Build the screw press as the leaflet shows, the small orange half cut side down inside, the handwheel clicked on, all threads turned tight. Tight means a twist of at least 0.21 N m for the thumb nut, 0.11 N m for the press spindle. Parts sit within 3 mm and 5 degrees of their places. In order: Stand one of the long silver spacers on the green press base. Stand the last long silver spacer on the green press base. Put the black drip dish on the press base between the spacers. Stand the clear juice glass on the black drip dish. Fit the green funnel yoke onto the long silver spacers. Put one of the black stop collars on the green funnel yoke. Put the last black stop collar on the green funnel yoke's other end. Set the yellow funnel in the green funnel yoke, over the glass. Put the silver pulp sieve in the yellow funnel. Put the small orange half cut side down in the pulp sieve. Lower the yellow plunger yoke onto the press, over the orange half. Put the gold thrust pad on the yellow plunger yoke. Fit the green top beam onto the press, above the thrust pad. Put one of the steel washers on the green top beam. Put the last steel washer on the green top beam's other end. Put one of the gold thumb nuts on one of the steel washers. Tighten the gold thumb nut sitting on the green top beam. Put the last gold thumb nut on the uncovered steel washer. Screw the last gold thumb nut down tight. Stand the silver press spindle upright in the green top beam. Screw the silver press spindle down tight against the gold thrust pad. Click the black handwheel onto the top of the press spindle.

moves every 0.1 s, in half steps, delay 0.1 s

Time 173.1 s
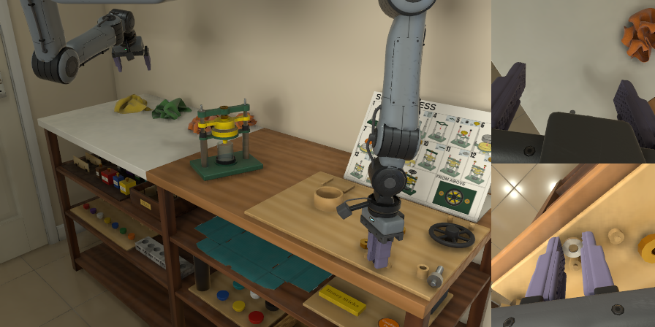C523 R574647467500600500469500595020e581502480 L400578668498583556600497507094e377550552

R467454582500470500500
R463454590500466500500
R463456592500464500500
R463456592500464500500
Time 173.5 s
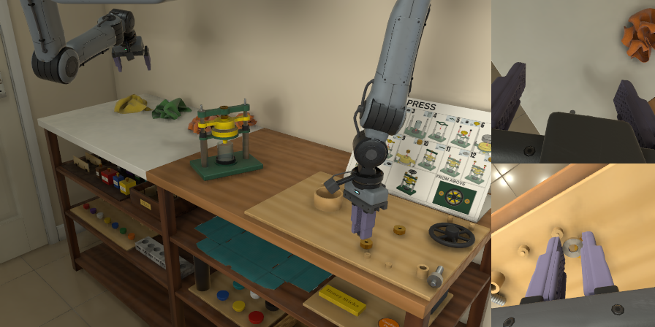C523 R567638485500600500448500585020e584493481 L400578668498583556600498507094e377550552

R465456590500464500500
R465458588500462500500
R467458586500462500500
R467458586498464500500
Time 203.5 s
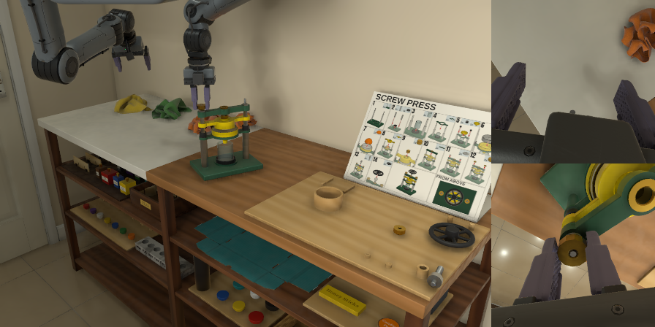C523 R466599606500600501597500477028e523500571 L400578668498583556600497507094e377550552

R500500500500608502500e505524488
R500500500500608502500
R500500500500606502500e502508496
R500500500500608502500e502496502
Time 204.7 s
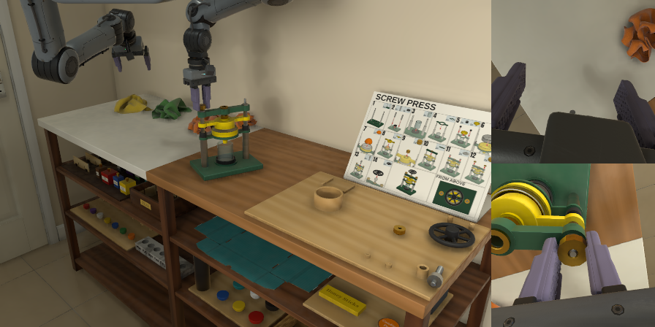C523 R466599606500600501410500456028e523504569 L400578668498583556600497507094e377550552

R500500500500600502510e504516492
R500500500500562502508
hold
hold
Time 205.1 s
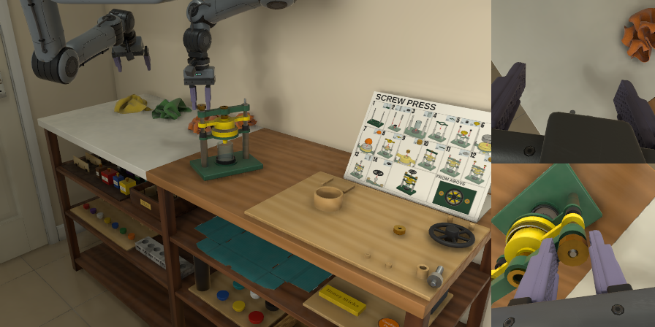C523 R466599606500600501400500503038e524506568 L400578668498583556600497507094e377550552

R498500500500492500500
R498500500500454500500
R500500500500414500500
R502500500500396500500
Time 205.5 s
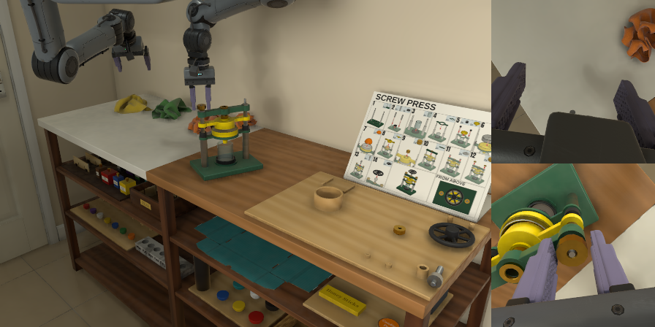C523 R466599606500600501405500470036e524504569 L400578668498583556600497507094e377550552

R500500502500394500500e495468516
R500500502500392500500
R500498500500392500500
R500498498500392500500
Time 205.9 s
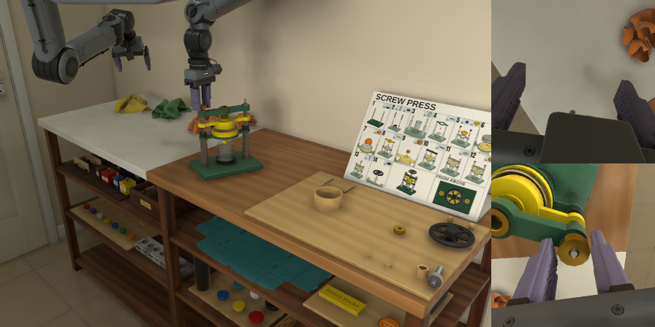C523 R466599606499600500457500410036e523498572 L400578668498583556600498507094e377550552

R500500500502392500500e491464514
R500500500502394500500
R500500500500394500500
R498500500500392500500
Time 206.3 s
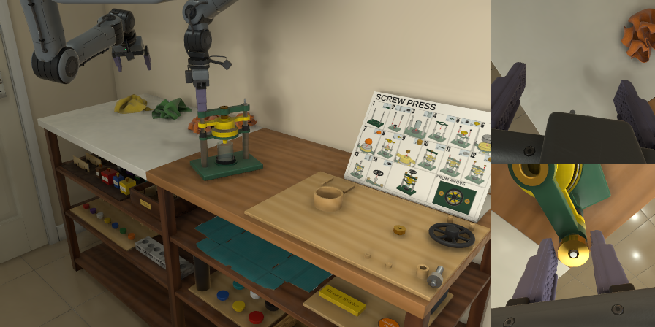C523 R466599606499600500537500407036e520491575 L400578668498583556600497507094e377550552

R500498500502392500500e479462515
R500498500502392498500
R500500502500394500500
R500500500500394500500
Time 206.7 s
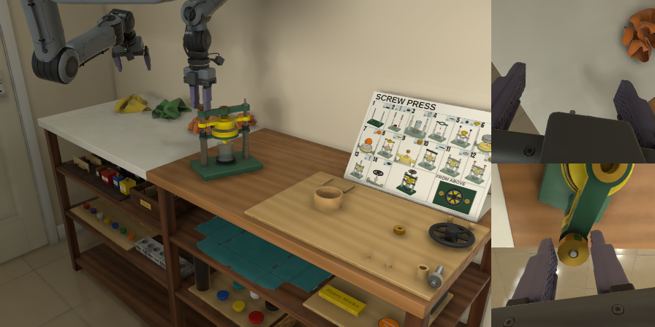C523 R465599606500600500593500464036e516483577 L400578668498583556600498507094e377550552

R502500500502392500500e488478505
R500500500500392500500e496498502
R500500500500394500500e502506500
R500500500500392500500e500500500
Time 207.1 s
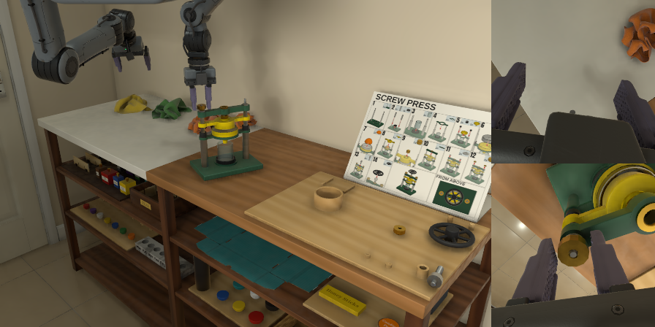C523 R466599606500600500590500543036e514480578 L400578668498583556600498507094e377550552

R500500500502392500500e496494502
R500500502502392500500e500498500
R500500500500392500500e500500500
R500500498500394498500e500506500
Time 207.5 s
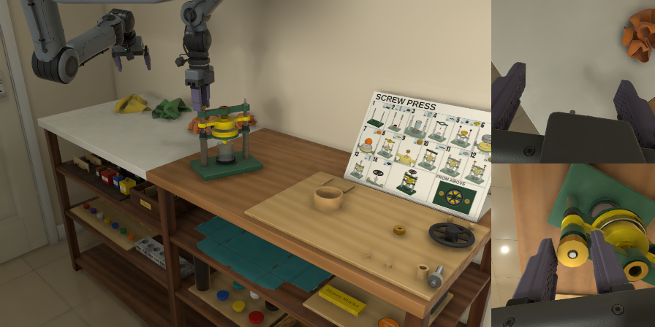C523 R466599606499600500529500596036e514480578 L400578668498583556600497507094e377550552

R500500500500394500500e500502500
R500500500500392500500e500496500
R500498502500392500500
R500500500500392500500
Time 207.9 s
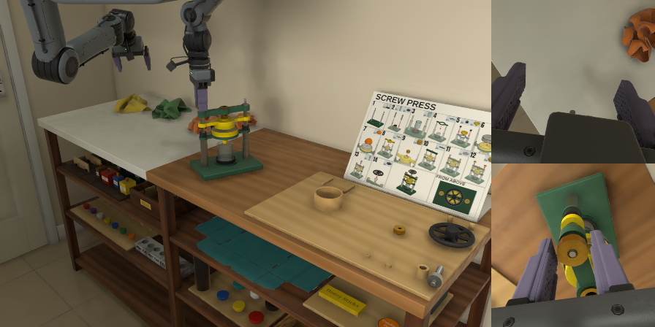C523 R466599606500600500450500587036e513478578 L400578668498583556600497507094e377550552

R500500500500400500464
R500500498500438500500
R500500500500476500500
hold
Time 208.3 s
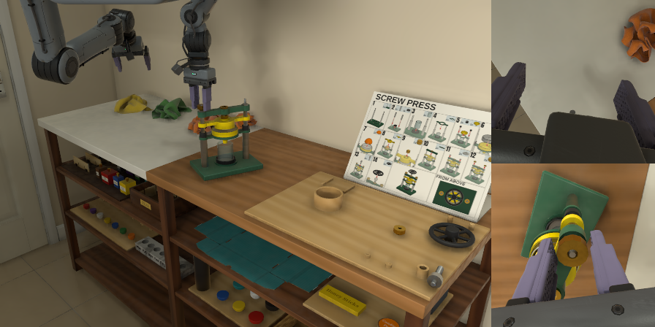C523 R466599606500600500415500553033e509474579 L400578668498583556600498507094e377550552

hold
hold
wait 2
R500498500500546500500
R500498500500592500500
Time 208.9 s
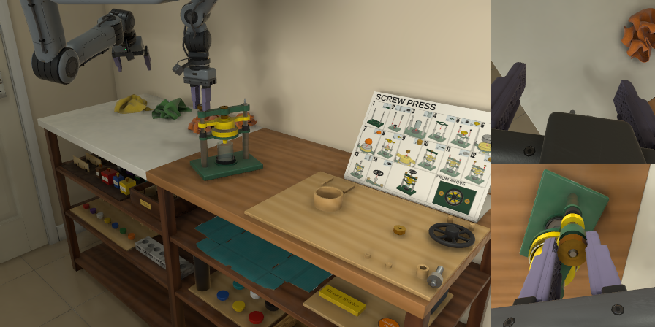C523 R466599606500600500417500556028e510475579 L400578668498583556600497507094e377550552

R500498500500606500500
R498500500500606500500
R498500500500608502500
R498500500500608502500
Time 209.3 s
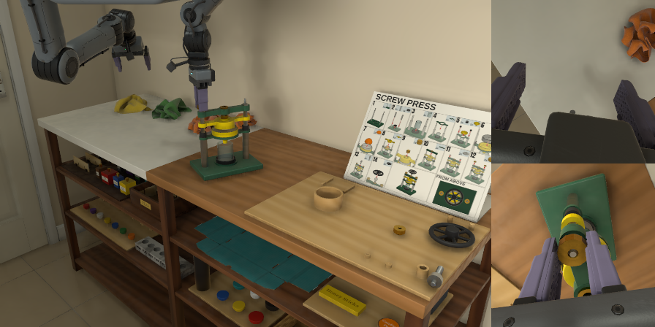C523 R466599606500600500484500599028e516483577 L400578668498583556600497507094e377550552

R498500500500608502500
R498500500500608502500
R498500502500608502500
R500500502500608502500
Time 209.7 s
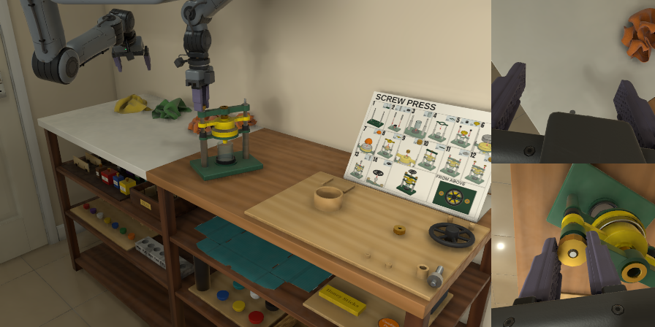C523 R466599606500600501561500579028e520491575 L400578668498583556600497507094e377550552

R500500502500608502500
R500500502500608502500
R500500502500608502500
R500500502500606502500
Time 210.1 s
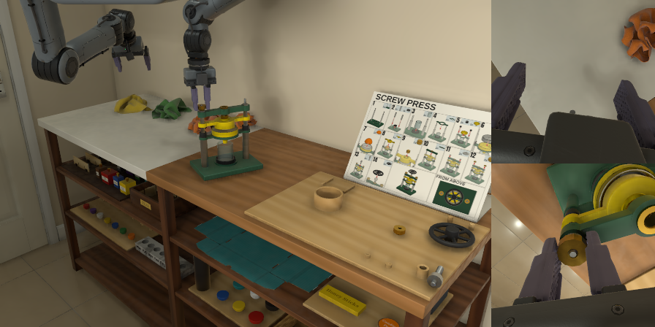C523 R466599606500600501600500508028e523499572 L400578668498583556600497507094e377550552

R500500502500606502500
R500500502500608502500
R500500502500608502500e503518490
R500500502500608502500e502504496
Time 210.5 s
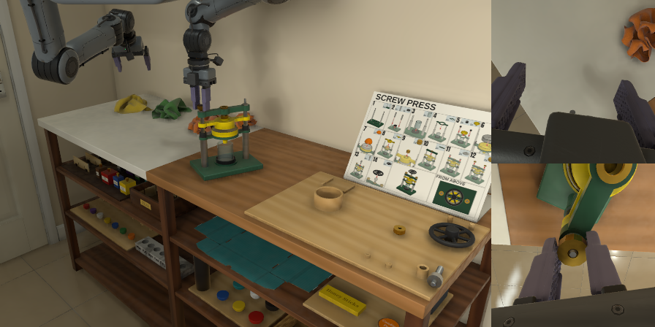C523 R466599606500600500574500433028e523505569 L400578668498583556600497507094e377550552

R500500502500608500500e502498500
R500500502500608500500e500502500
R500500500500608500500e500500500
R500500500500608500500e502500498
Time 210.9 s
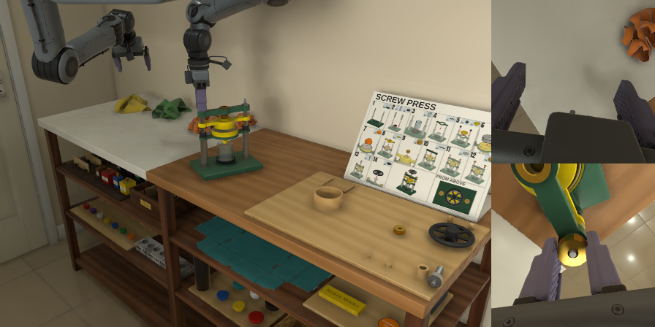C523 R465599606500600500501500400028e523505569 L400578668498583556600498507094e377550552

R500500500500608500500e500500500
R500500500500608502500e502498500
R500500500500608502500e502500500
R500500500500606500500e502498500
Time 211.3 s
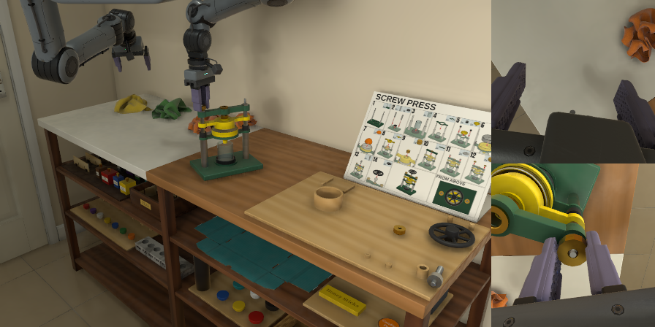C523 R466599606500600501427500431028e523505569 L400578668498583556600497507094e377550552

R500500500500606502500
R500500500500600502510e502516492
R500500500500564502508
hold
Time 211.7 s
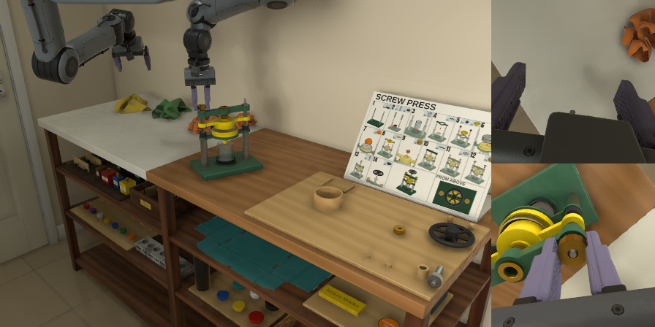C523 R466599606500600501400500499028e523507568 L400578668498583556600498507094e377550552

hold
hold
hold
R500500500500492500500
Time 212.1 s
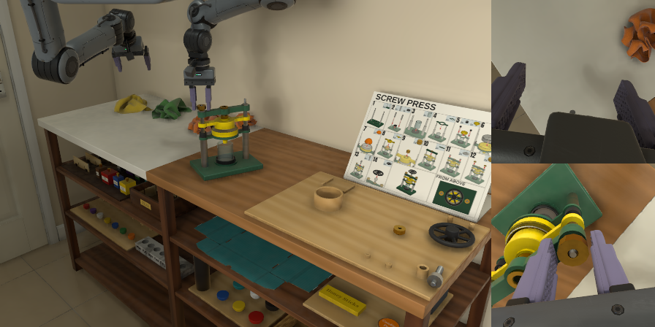C523 R466599606499600501400499503036e524507568 L400578668498583556600497507094e377550552

R500500500500456500500
R500498500500418500500
R500500500500402500500
R498500500500398500500
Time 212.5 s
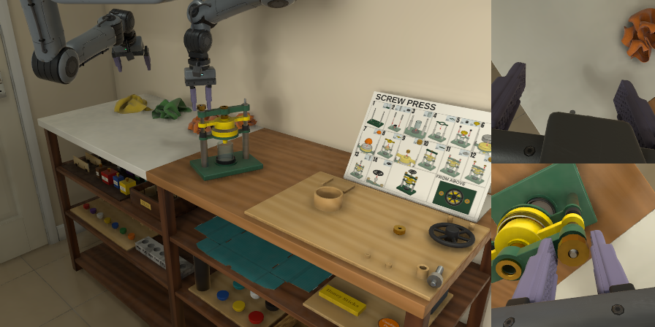C523 R466599606499600501408499462036e524504569 L400578668498583556600497507094e377550552

R500500500500398498500e491468516
R500498500502398498500
R500498502500398500500
R500500500500398500500
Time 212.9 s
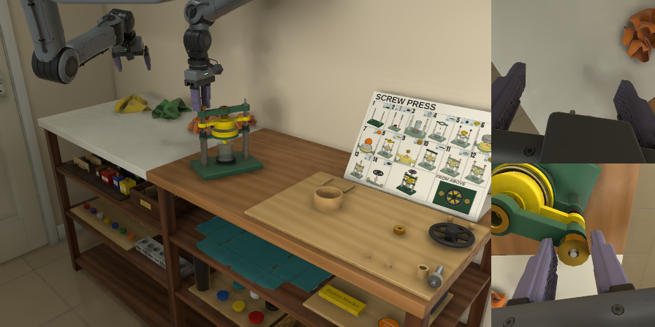C523 R466599606500600501461501408036e522497572 L400578668498583556600497507094e377550552

R500500500500396500500e489466513
R500500498500396500500
R500500500500398500500
R500500500500398500500
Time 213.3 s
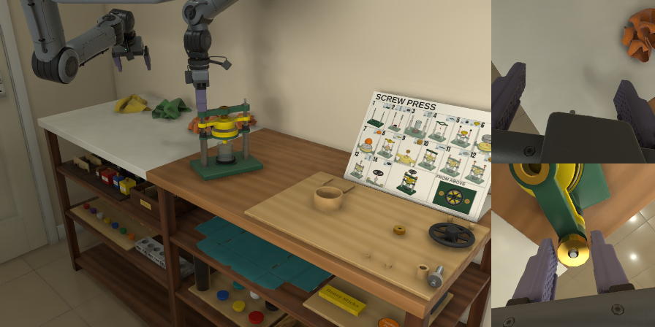C523 R466599606500600500538500407036e520490575 L400578668498583556600498507094e377550552

R500500500502398500500e485462511
R500498500502398500500
R500498502500398500500
R498500500500398500500
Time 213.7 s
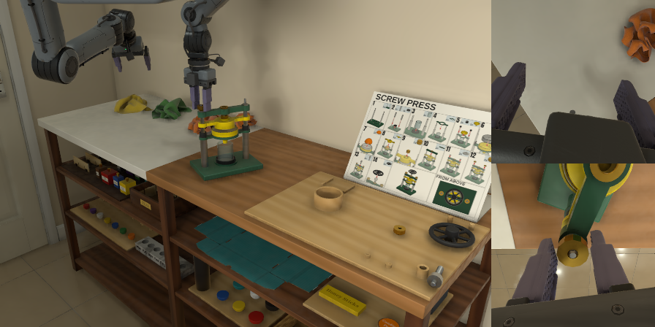C523 R466599606500600501592501461036e516483577 L400578668498583556600498507094e377550552

R500500500500398500500e486482505
R500500500500398500500e496498502
R502500502502398500500e502502500
R502500500502398500500e502498500
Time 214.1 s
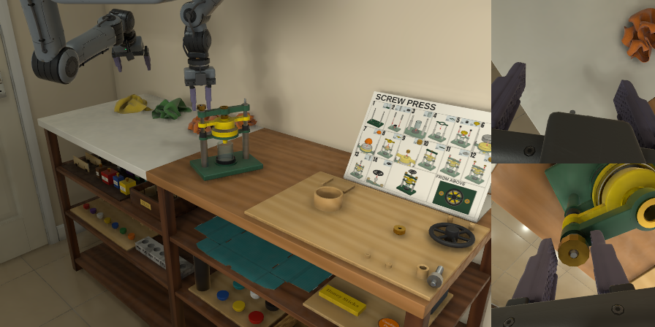C523 R465599606499600500593500537036e514481578 L400578668498583556600498507094e377550552

R500500500500398500500e500500500
R500500500500396500500e500500500
R500500500500396500500e500500500
R500500500500406500464e494494502
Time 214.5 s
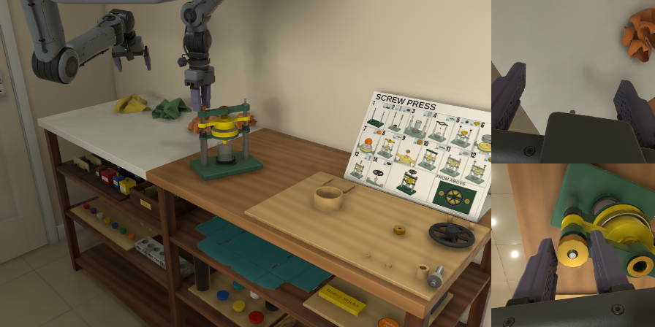C523 R466599606499600500539500592036e514480578 L400578668498583556600497507094e377550552

R500500500500440500500
R500498500500478500500
R498500500500496500500
hold
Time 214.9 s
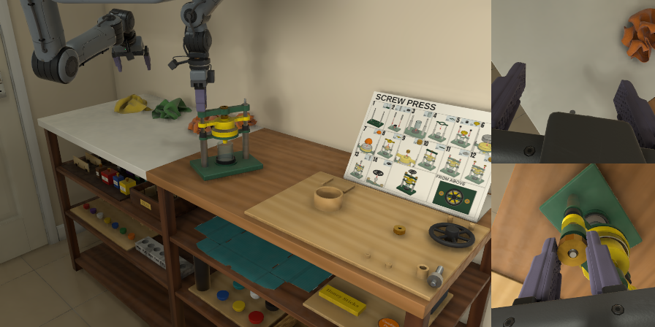C523 R466599606499600500503500600028e513479578 L400578668498583556600497507094e377550552

hold
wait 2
R500500500502546500500
R500500500500590500500
R500500500500606500500
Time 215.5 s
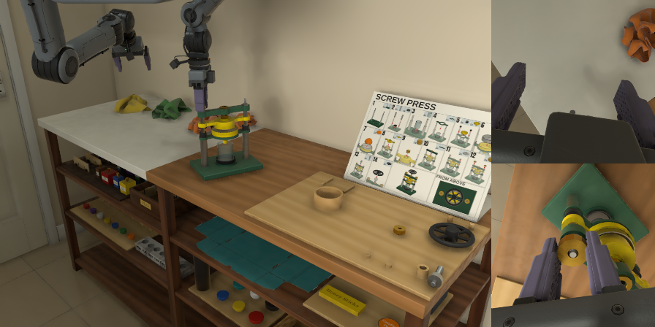C523 R466599606500600500536500593028e516482577 L400578668498583556600497507094e377550552

R498500502500606500500
R498500502500606500500
R500500502500606500500
R500500502500606500500
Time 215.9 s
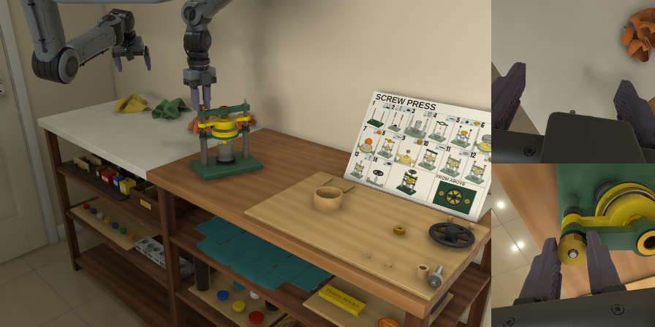C523 R466599606500600500592500538028e520490575 L400578668498583556600497507094e377550552

R500500502500606502500
R500500502500608502500
R500500502500608502500
R500500502500606502500
